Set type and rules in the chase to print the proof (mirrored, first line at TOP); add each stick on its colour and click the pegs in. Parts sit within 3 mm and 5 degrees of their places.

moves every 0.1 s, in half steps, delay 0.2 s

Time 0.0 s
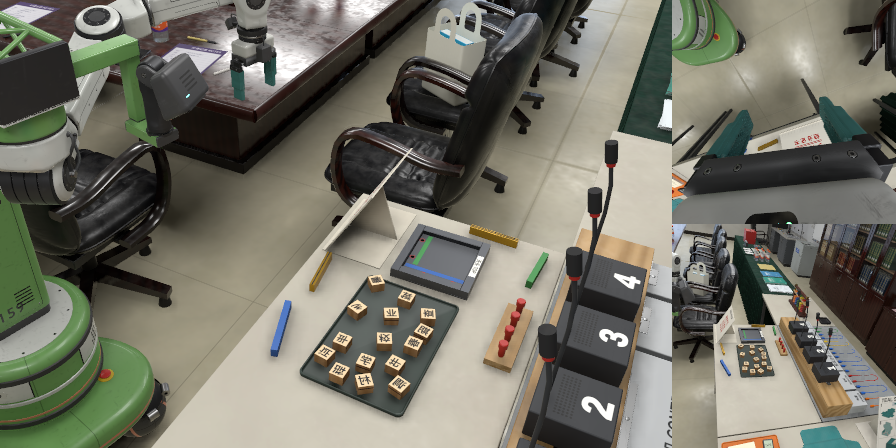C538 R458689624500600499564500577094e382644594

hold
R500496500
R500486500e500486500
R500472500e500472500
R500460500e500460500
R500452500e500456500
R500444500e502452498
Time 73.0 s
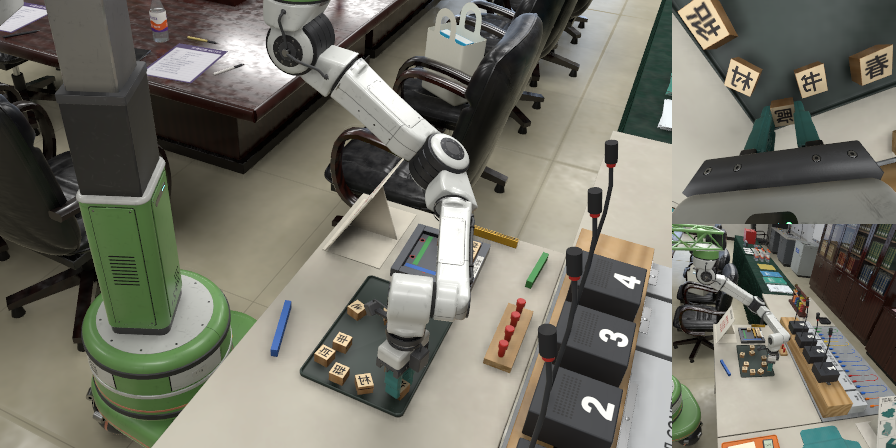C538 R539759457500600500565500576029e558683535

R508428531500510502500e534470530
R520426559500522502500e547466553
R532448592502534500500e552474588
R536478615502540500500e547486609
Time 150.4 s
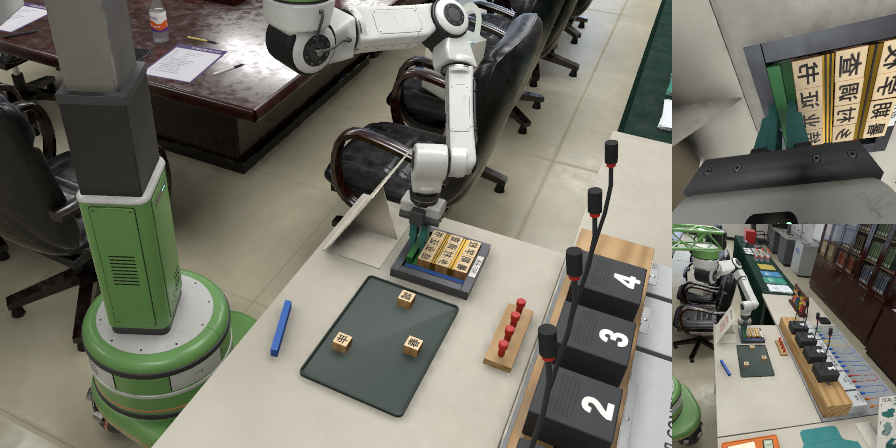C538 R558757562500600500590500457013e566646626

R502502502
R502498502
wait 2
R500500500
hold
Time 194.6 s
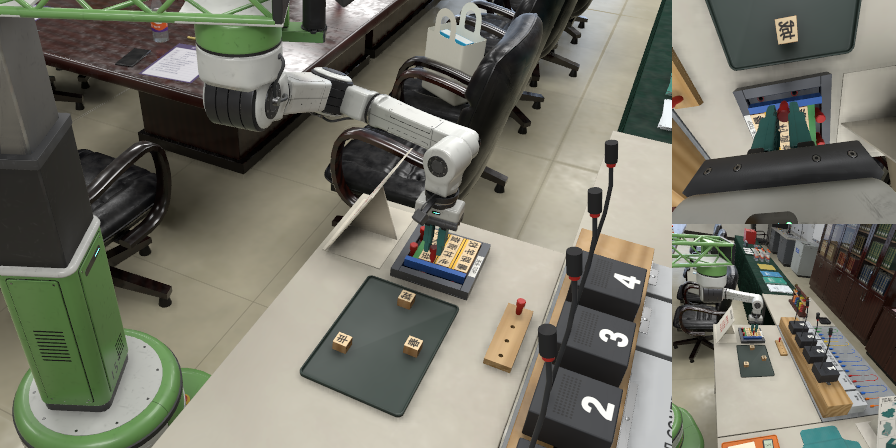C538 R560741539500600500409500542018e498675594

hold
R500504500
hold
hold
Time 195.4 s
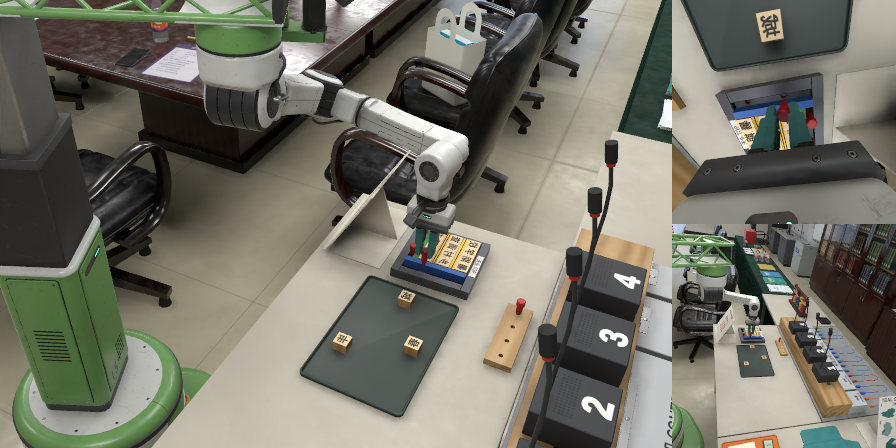C538 R559746540500600500409500542018e497676594

R500526500
R500520500
R500514500
R500512500
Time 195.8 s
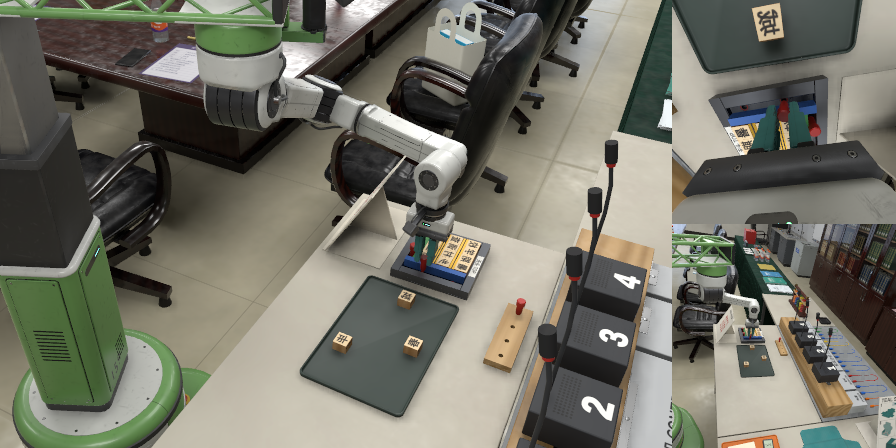C538 R559751540500600500409500542018e496679593

R500514500
R500516500
R500520500
R500522500
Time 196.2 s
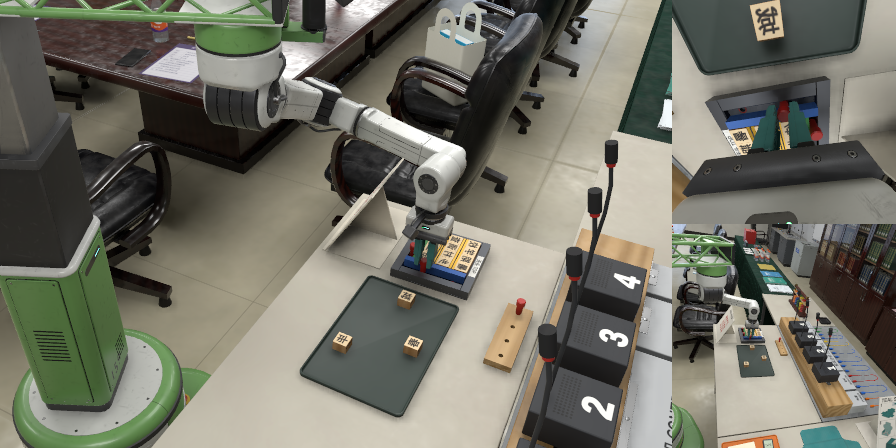C538 R559753540500600500409500542018e496680592

R500522500e502504498
hold
hold
hold
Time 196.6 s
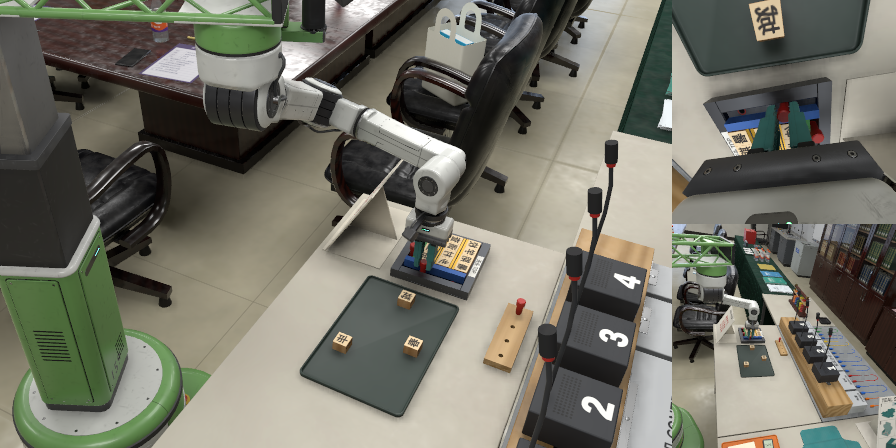C538 R559754540500600500409500542018e496680592

R500506500
R498498500
R498496500
hold
hold
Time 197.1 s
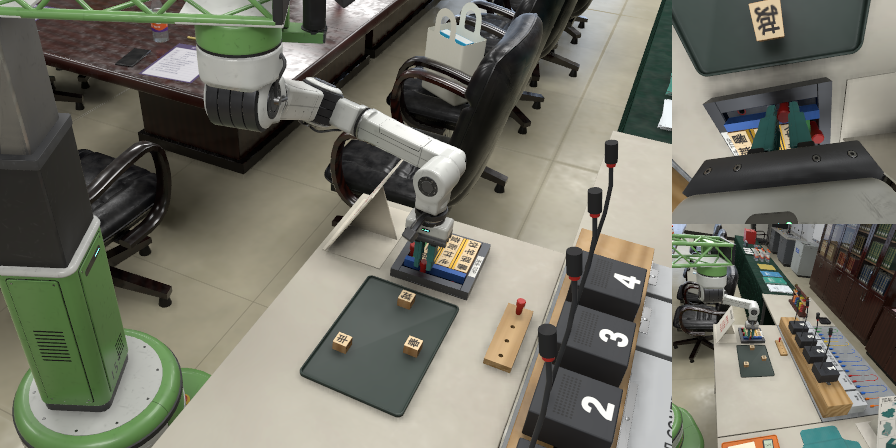C538 R559754540500600500409500542018e496680592

R500498500
R500498500500500502510
R500498500500500502508
hold
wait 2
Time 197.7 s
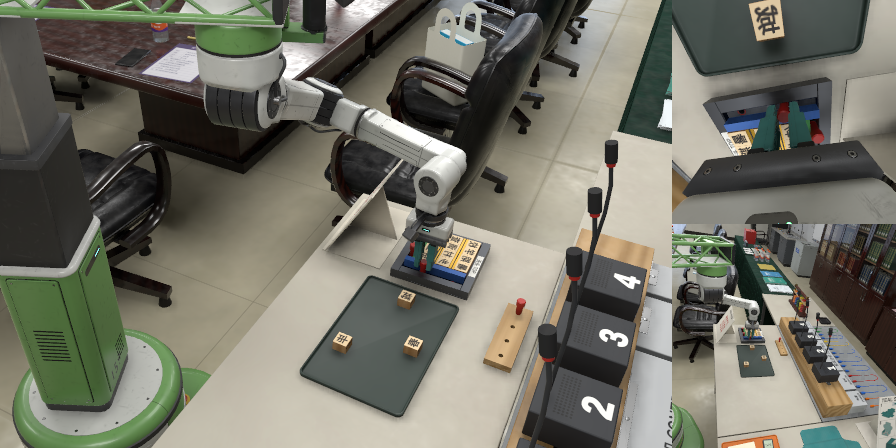C538 R559754540500600500409500542022e496680592

hold
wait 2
R500474500
R506448496
R536438476500500498500
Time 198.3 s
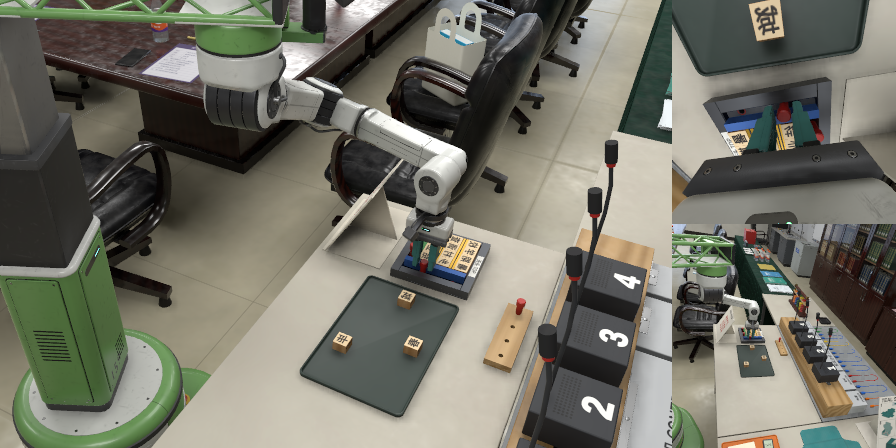C538 R559750540500600500409500542026e497679593

R569446453500500498506e580474473
R595466436e606480451
R607484429e609492431
R609496425e606494419
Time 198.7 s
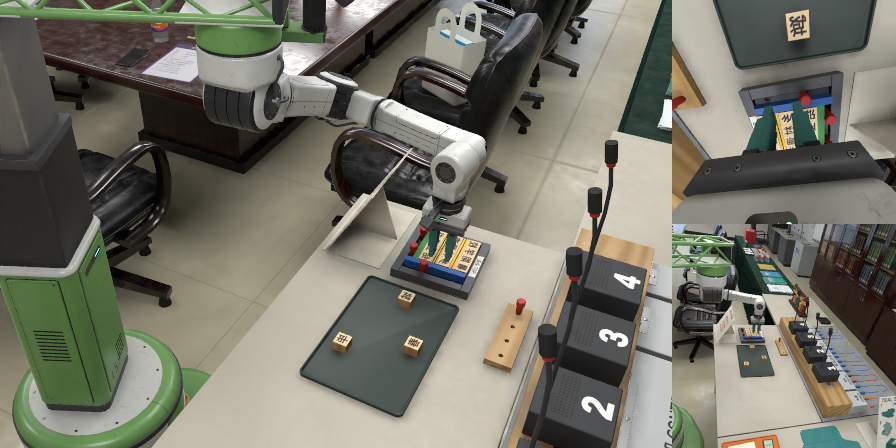C538 R572741532500600500409500542026e511674588

R609500425e598490412
R609500427e590488408
R605500433500502498500e581486405
R580506449
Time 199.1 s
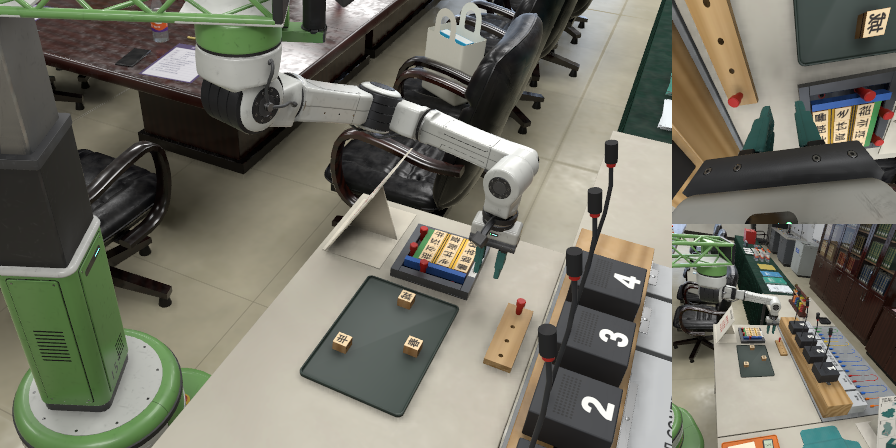C538 R595740516499600500409499542032e532672569

R550510467
R525514486
R510512497
R502508500
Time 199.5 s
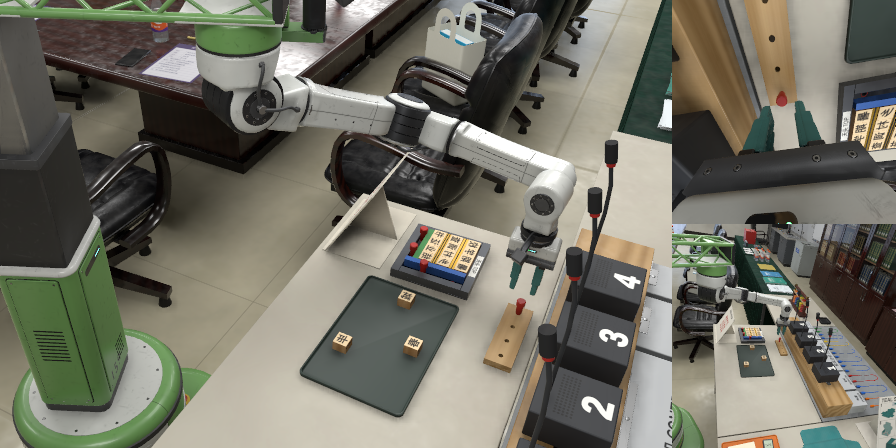C538 R607742508499600500410500543032e541671557

R498504500
hold
hold
hold
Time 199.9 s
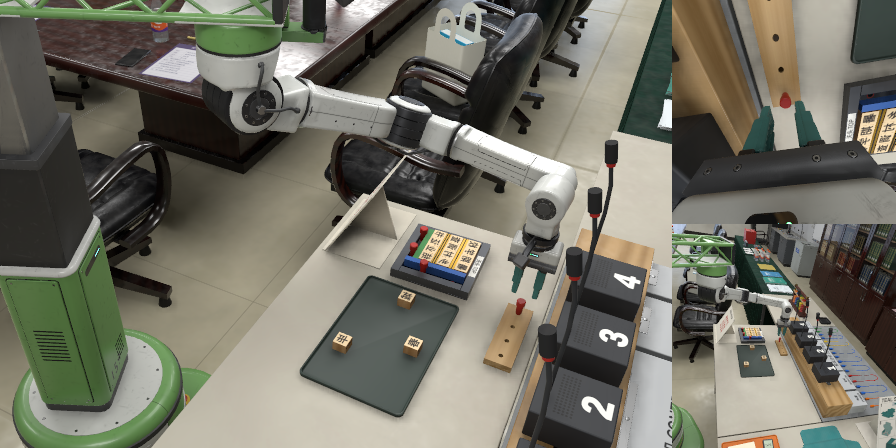C538 R607743508500600500410500543032e541672557

R498506500
R494514500
R494522500
R498524500
R500528498
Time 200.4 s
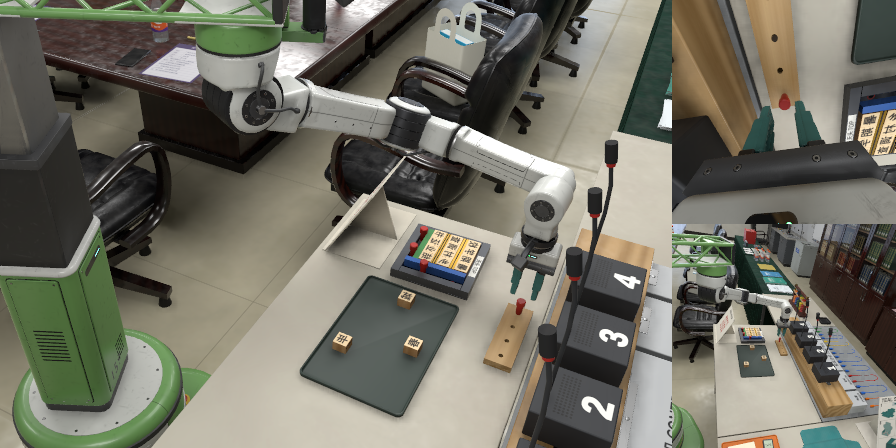C538 R606746508500600500410500543032e540674556

R500528498
R500520500
R500512502
hold
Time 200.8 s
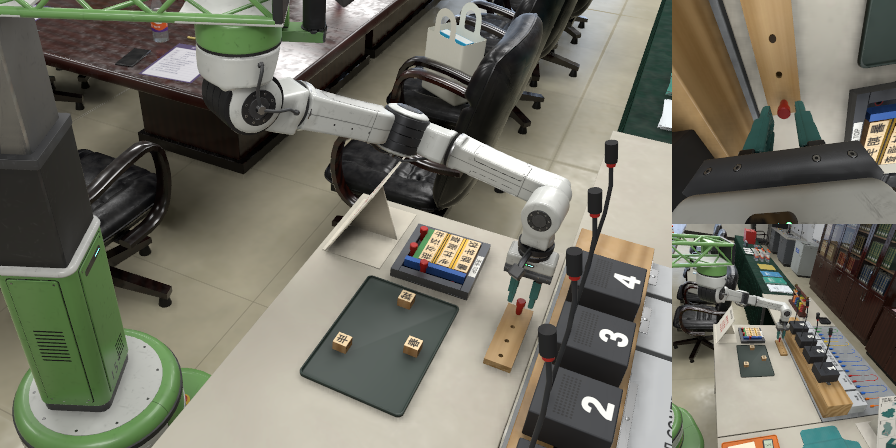C538 R606751508500600500410500543032e540676555

hold
R500498500500500500468
hold
hold
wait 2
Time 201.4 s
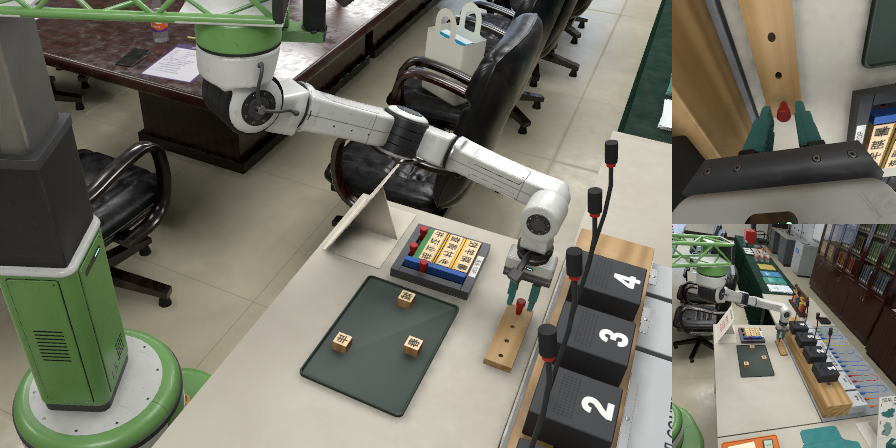C538 R606752508500600500410500543031e540677555

hold
hold
hold
hold
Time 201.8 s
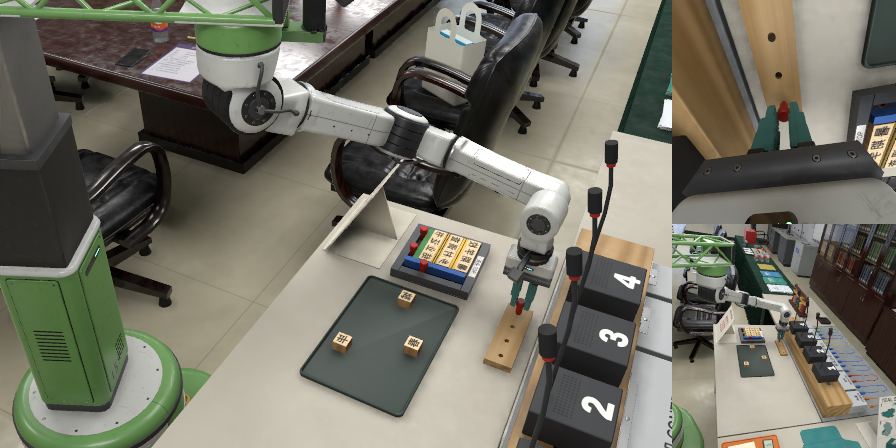C538 R606752508500600500410500543018e540677555

hold
R500476500
R494450504e503474522
R470436524e484470553
R439440548e461480580
R415460566e436494594
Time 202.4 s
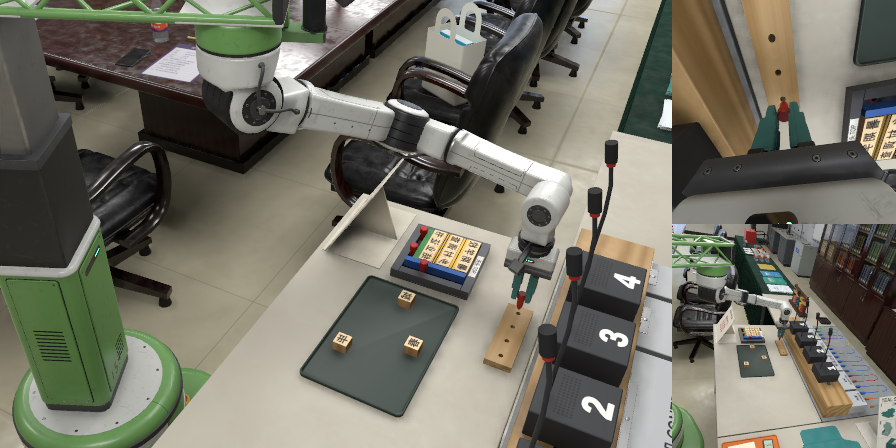C538 R604744510500600500410500543018e539673560

R403486576e420506593
R401500577e410512586
R405508574e411512574
R430518553
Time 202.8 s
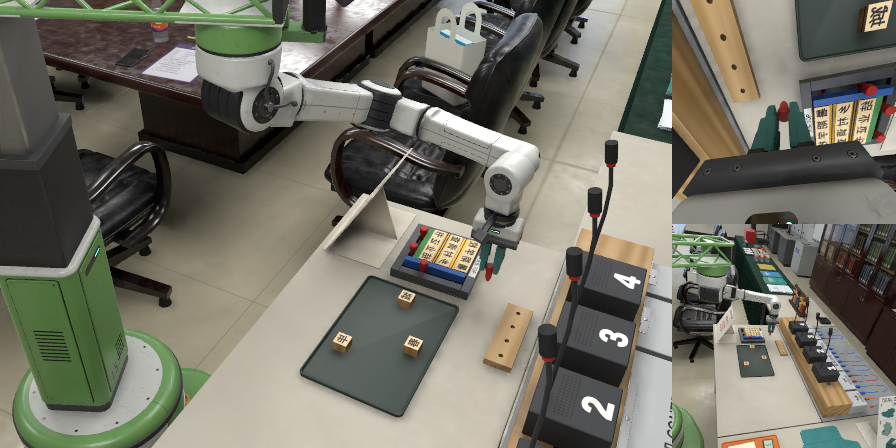C538 R585739525501600500410501543018e523673579

R458528531
R481526513
R494516504
R500508500
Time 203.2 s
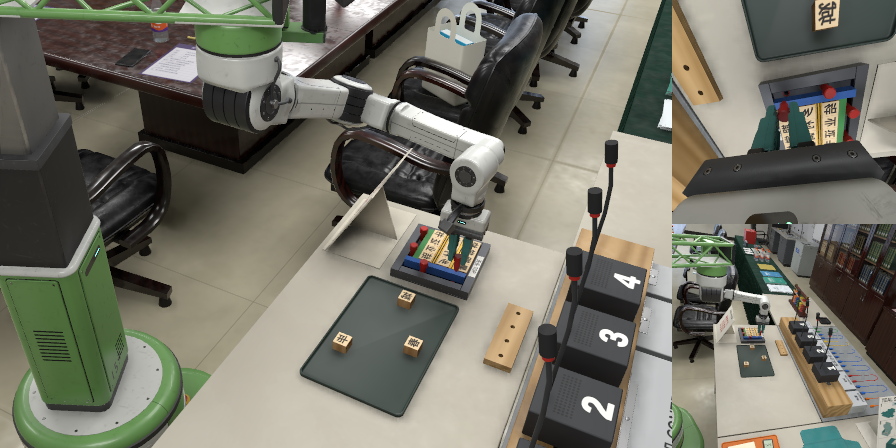C538 R575744533500600500410500543018e512676586

hold
hold
hold
R500510500
R498522498
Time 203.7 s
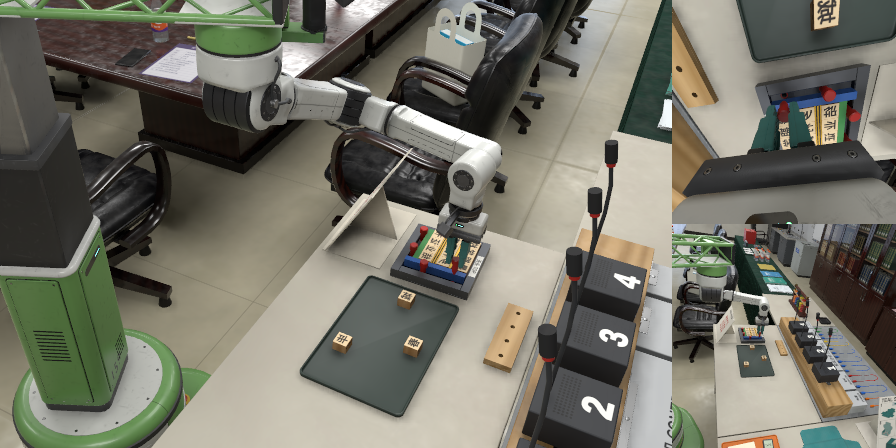C538 R575745533500600500410500543018e512676586

R498528498
R498526500
R500520500
R500514500
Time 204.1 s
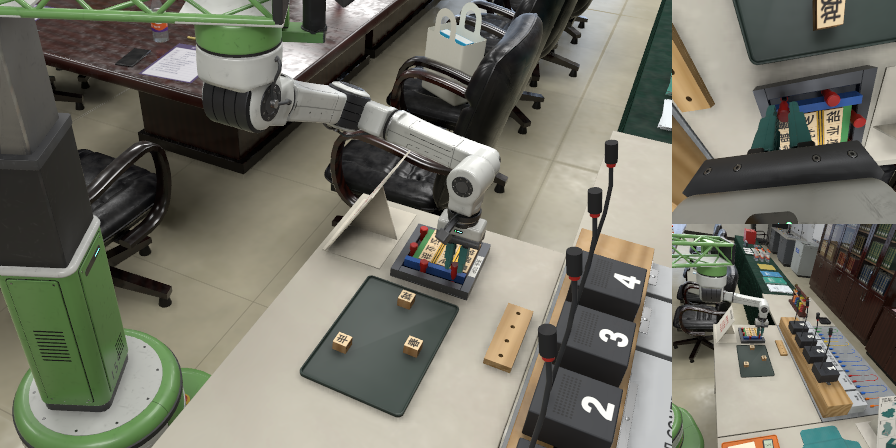C538 R574751533500600500410500543018e511679585

R500512500
R500514500e502500498
R500518500
R500520500
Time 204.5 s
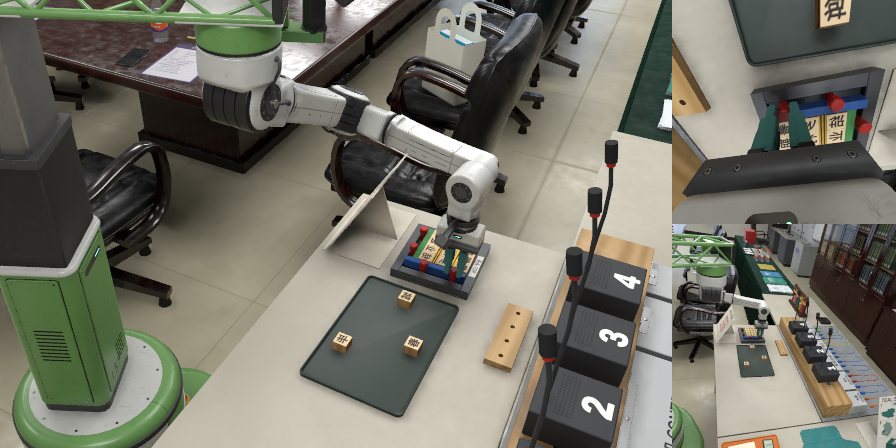C538 R575752533500600500410500543018e511680584

R500520500
R500520500
hold
R500520500
